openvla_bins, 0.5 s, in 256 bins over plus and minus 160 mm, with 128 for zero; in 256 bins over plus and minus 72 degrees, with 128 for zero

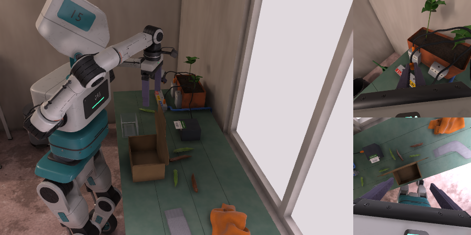R -103 -92 1278, -6 84 54, -28 51 -81, 128. L -85 -245 2016, 35 26 90, 86 30 -42, 14. Base. Camera 1052, 6 -84 -54

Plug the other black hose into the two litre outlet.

128 128 128 128 128 128 255 106 149 197 141 134 125 1 128 128 128
